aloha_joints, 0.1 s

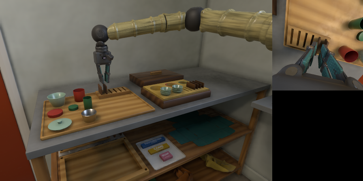R joints 103 45 71 81 100 81 -106, 871 -323 102, 0 0 -100, 63 77 0, 16. Torso joints 597. Camera 380 364 349, 38 -86 -36, -92 -40 -1
[1.792, 0.777, 1.234, 1.418, 1.754, 1.416, -1.853, 0.14, 0.597]

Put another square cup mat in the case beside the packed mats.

[1.779, 0.778, 1.228, 1.421, 1.746, 1.399, -1.851, 0.14, 0.597]
